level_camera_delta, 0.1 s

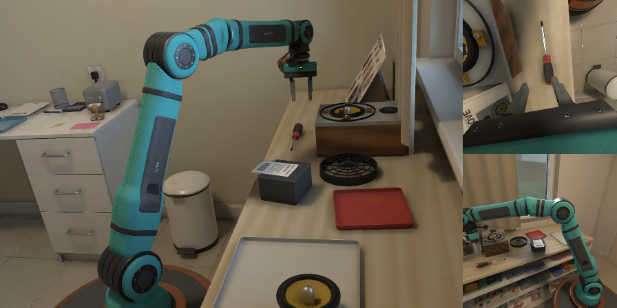R 188 495 1586, -3 99 -13, -98 -1 20, 47. Camera 641, -5 39 92, 99 13 0

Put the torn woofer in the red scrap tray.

R543482453514489497500
